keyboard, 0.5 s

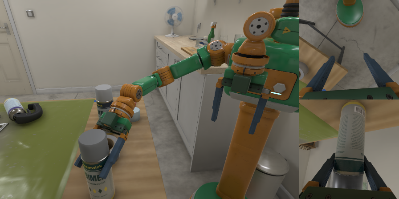R -136 330 293, -36 51 -78, 91 0 -42, 65. L 215 246 366, 0 100 0, 80 0 -60, 80. Camera 1199, 0 45 89, 100 -1 0

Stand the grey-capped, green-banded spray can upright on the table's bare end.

R> d16 r12 w10 e2 x10
